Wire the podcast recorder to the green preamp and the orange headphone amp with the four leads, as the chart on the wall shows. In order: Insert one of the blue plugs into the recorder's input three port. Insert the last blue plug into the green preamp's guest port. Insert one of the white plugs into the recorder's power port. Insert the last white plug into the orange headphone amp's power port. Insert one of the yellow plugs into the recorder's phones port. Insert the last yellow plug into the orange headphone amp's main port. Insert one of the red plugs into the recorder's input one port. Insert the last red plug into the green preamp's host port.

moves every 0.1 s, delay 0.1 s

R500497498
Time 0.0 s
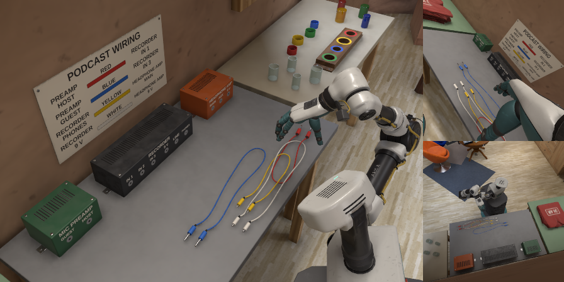C543 R564709475500600500402500519096t515488623i521606624m504606625r487607622l472604602e644716488

Rm500498500
Ri498500500m500481499r500489501l500498501
Ri496500500m500456485r500458494l502476507
Ri495500500m502444462r502436467l506446496
Rm502458456r503448447l507438468
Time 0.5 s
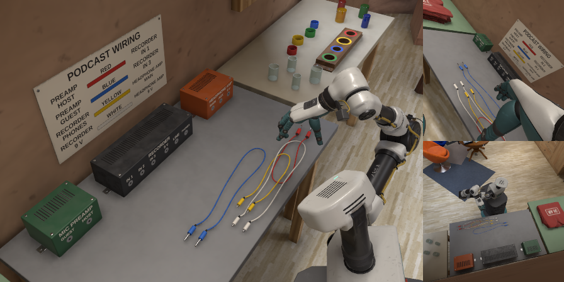C543 R564709475500600500402500519081t515488623i517606624m504562610r488564614l474578609e644716488

Ri498500500m502481468r502475456l504461454
Rl502488462
Rm500499494l500500484
Rt500501500i499499500m500500495r500501495l501501494
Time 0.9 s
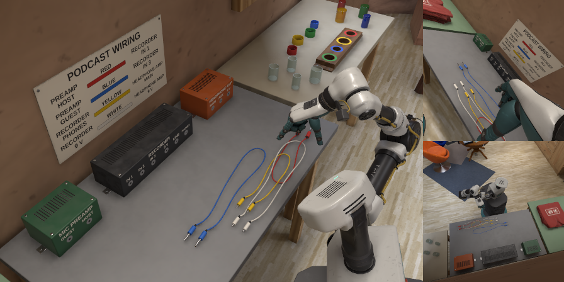C543 R564709475500600500402500519072t515488623i516605624m506543577r490539570l478538561e644715488

R501499498t500511501i499489501
R501502498t500514501
R500502498t500514499i500485496
Rt500511493i500487489
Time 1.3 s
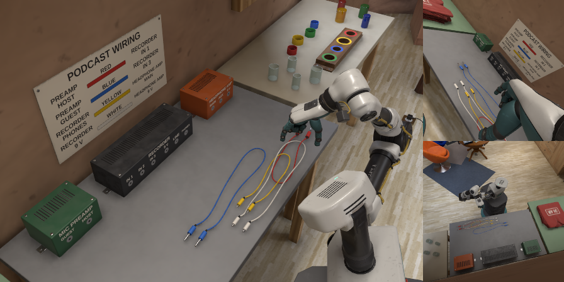C543 R564710476500600500402500519048t515503624i515589623m506543574r490540567l479539559e638721494

Rt500513485i501486483
Rt500511485i501489487
Rt501511489i502490493
Rt501511495i501490499
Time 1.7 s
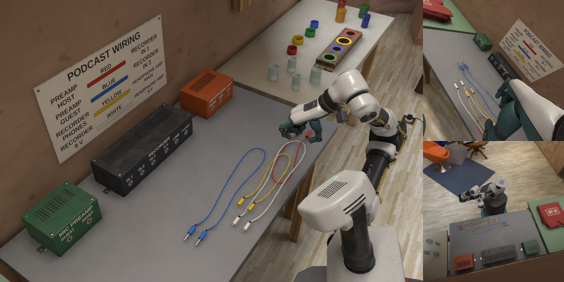C543 R564710475500600500402500519026t516518608i516574608m506543574r490540567l479539559e638721494

Rt501508498i501495500
Rt501504499i501495500
Ri500496500
hold
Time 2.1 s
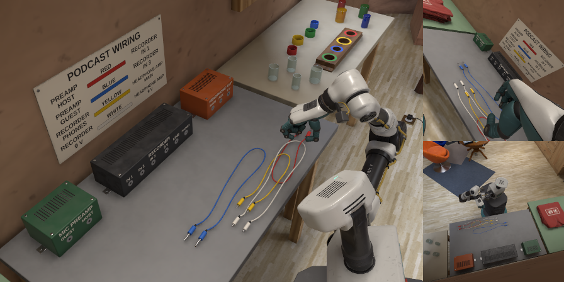C543 R564710475500600500402500519017t517524606i517568608m506543574r490540567l479539559e638721494

Rt500502500i500498500
Rt500504500
Rt500504499i501495498r500500499
Rt500501500i500500499e489506508
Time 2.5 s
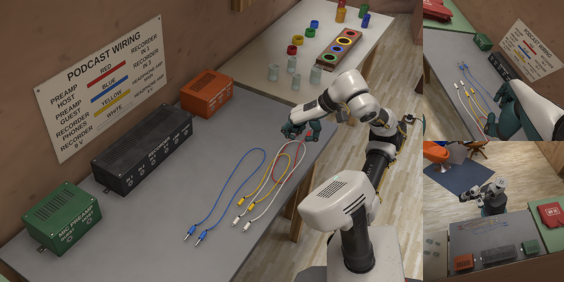C543 R564710475500600500402500519013t517527606i517565608m506543574r490540566l479539559e638721494

Rt500501500i500501500
Re485507510
hold
Re480509511
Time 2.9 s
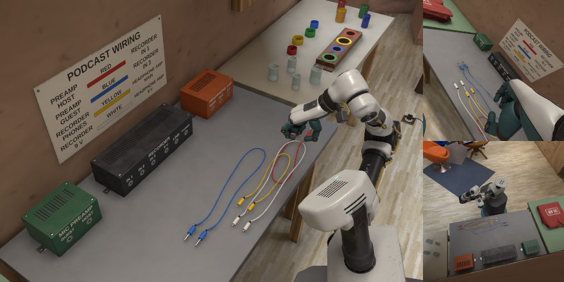C543 R564710475500600500402500519012t517528606i518566608m506543574r490540566l479539559e634723497

Re474511514
hold
hold
R500496497e508496496
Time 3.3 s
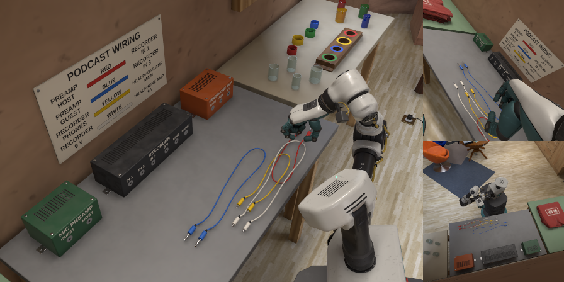C543 R564710475500600500402500519012t517528606i518566608m506543574r490540566l479539559e627726500

R500496497501500500500e510494495
Re506496497
hold
R500496498
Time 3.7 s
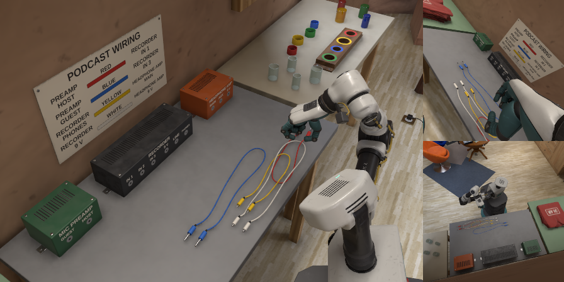C543 R564710475500600501402500519012t517528606i518566608m506543574r490540566l479539559e630724499

hold
hold
hold
R501495497e496500502
R501491497e494498504
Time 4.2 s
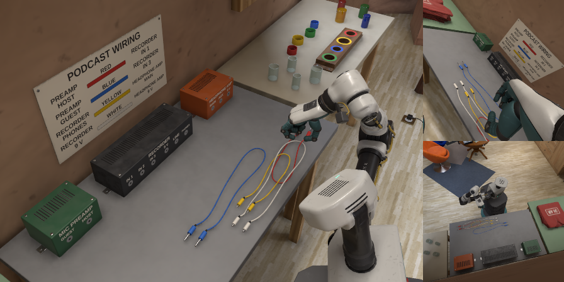C543 R564710475500600501402500519012t517528606i518566608m506543574r490540566l479539559e630724499

R501486497e497492503
R503480496501500501500e502486500
R508474495501500503500e506482499
R512467495501500504500e512478497
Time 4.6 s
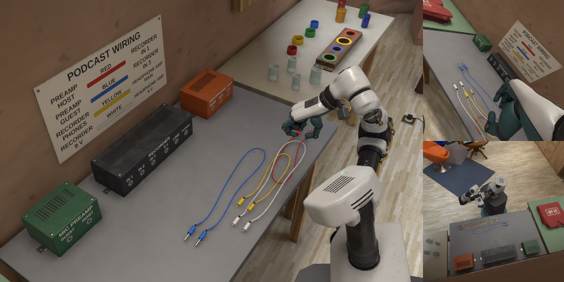C543 R566704475498600501402498519012t517528606i518566608m506543574r490540566l479539559e632719499

R514462495501500504500e530468487
R515457494501500505500e551455473
R517456493501500505500e552454468
R515462494501500504500e526469485
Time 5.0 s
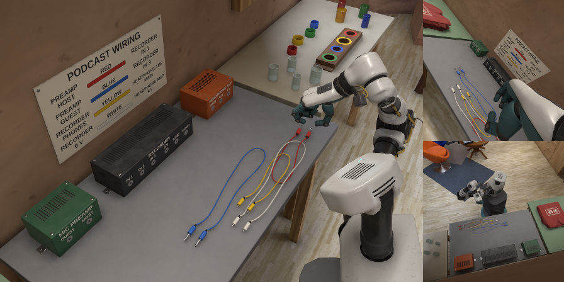C543 R572688474491600503402491519012t517528606i518566608m506543574r490540566l479539559e650702488

R511467495500500504500e506482502
R508470497500500504500e501485506
R509469497501500503500e508481499
R511468495501500503500e510479498
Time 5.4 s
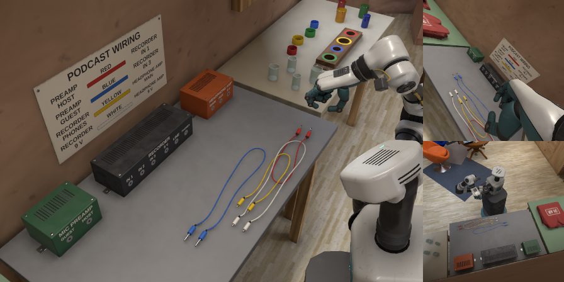C543 R576678473487599503403486518012t517528606i518566608m506543574r490540566l479539559e655693487

R511469494501500503500e502483505
R510470495500500503500e500485506
R508471497500500503500e501484505
R507472497501500502500e503483502
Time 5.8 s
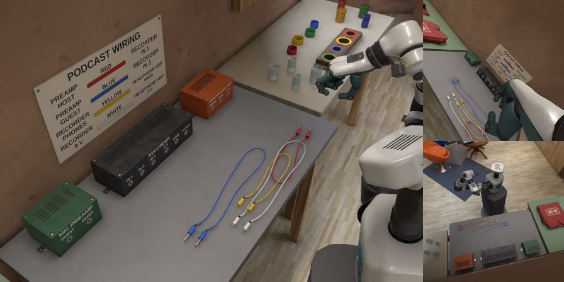C543 R581665472482598504403481518012t517528606i518566608m506543574r490540566l479539559e658685486

R507473496501500502500e499485506
R508471495501500502500e504482501
R508471495500500503500e501483504
R507472496e499483505
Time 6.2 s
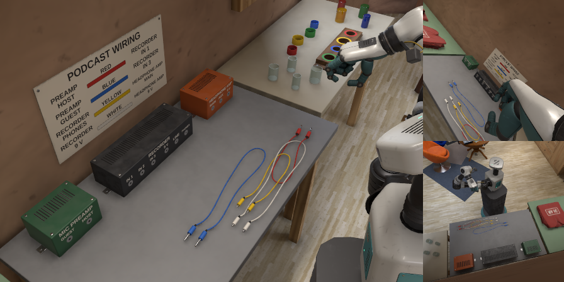C543 R585654471478598505404478518012t517528606i518566608m506543574r490540566l479539559e661677486

R506472497500500502500e502482502
R505472497501500502500e506480499
R505473496501500502500e502482502
R505474496e496484507
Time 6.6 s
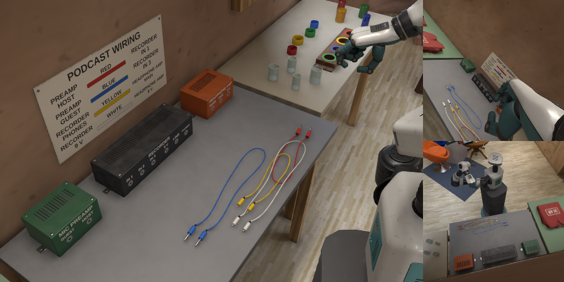C543 R588645471476597505405475518012t517528606i518566608m506543574r490540566l479539559e664668485

R504473497500500501500e495483507
R504472497500500502500e499482504
R504473496e503481500
R504473496501500501500e502481501
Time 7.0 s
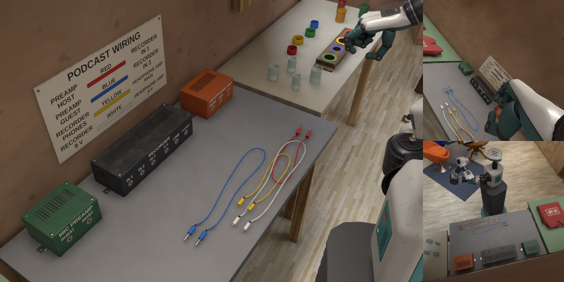C543 R590634471473596505405473518012t517528606i518566608m506543574r490540566l479539559e665660485

R503474496501500501500e494483507
R502474497500500501500e494483508
R501474497500500501500e498482504
R502473497e501480501
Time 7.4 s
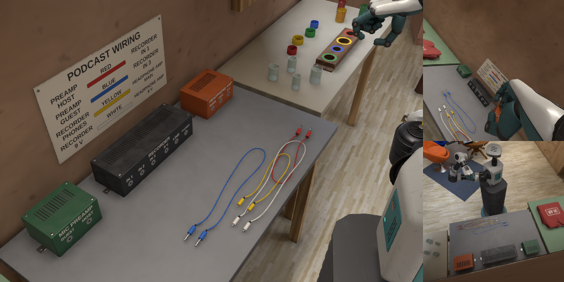C543 R592625470472596506406471518012t517528606i518566608m506543574r490540566l479539559e666652485

R502473496500500501500e498480503
R501474497e495482506
R500476497e492484508
R499479498e474490521
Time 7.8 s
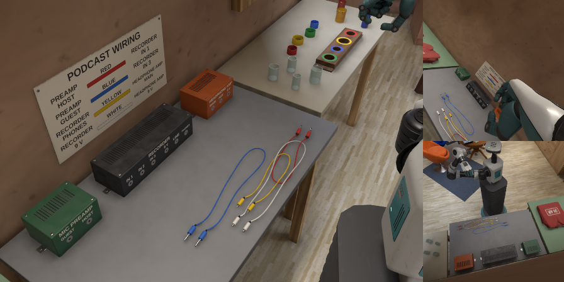C543 R593615470471595506406470518012t517528606i518566608m506543574r490540566l479539559e667643485

R499483497e440497539
R498488498501500500500e451498530
R496492498e481497510
Re502500499
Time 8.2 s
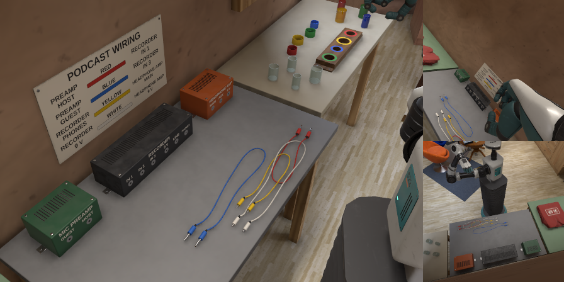C543 R593610470470595506406470518012t517528606i518566608m506543574r490540566l479539559e651641495

R501497496500500500500
Re499502500
hold
hold
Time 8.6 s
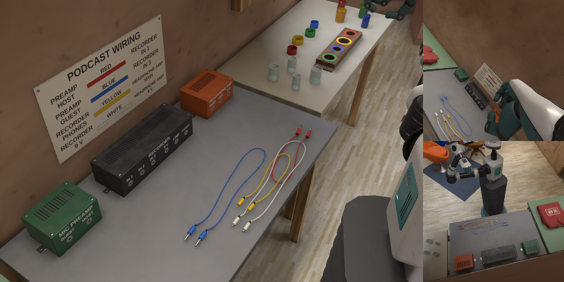C543 R594611470470595506406470518012t517528606i518566608m506543574r490540566l479539559e652642495

B501500501
B506501509
B515503525
B526506542
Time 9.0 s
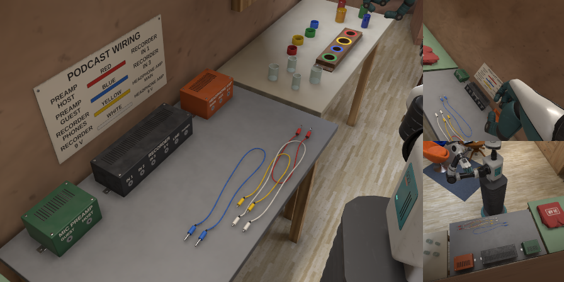C543 R592611470470595506406469516012t517528606i518566608m506543574r490540566l479539559e645641496

B535508556
B541509565
B543510567
B541510565
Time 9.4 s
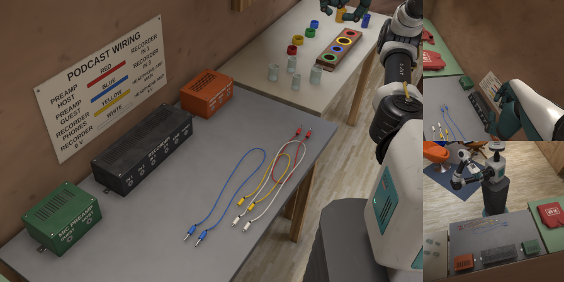C543 R553611463470595500405470498012t517528606i518566608m506543574r490540566l479539559e606641499

B535508556
B527506544
B517504528
hold
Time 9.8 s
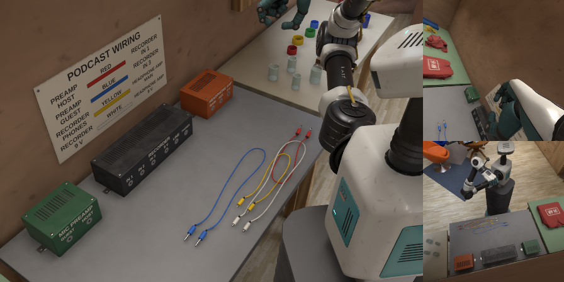C543 R531611453470595496406470486012t517528606i518566608m506543574r490540566l479539559e578642497

hold
hold
hold
hold
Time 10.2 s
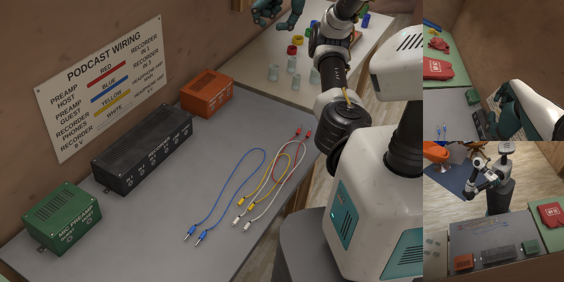C543 R532610454470595496406469485012t517528606i518566608m506543574r490540566l479539559e578642497

hold
hold
R499496497
R498495498
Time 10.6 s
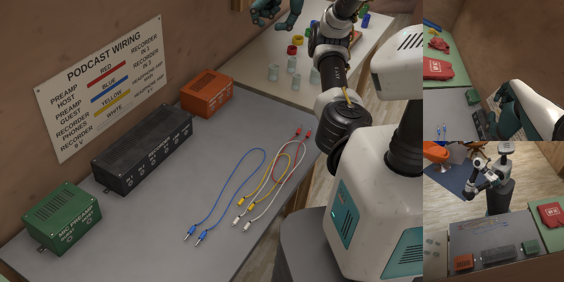C543 R530611453470595496406470485012t517528606i518566608m506543574r490540566l479539559e577642497

R494495497499501499500
R488496496
R484496495499501498500
R479496495499501498500
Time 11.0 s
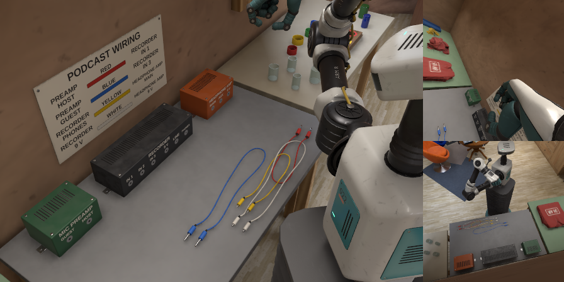C543 R527610453471596495405471486012t517528606i518566608m506543574r490540566l479539559e575640497

R476497495499502497500
R473498495499502497500e483496500
R471499494498502497500e479497500
R467501493497502497500e477499499
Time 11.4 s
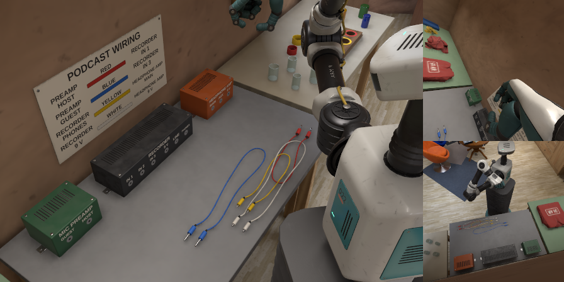C543 R517611452476597493404475489012t517528606i518566608m506543574r490540566l479539559e568639497

R463504493497503497500
R460508493498503496500
R458511492497504496500
R457515492497504496500
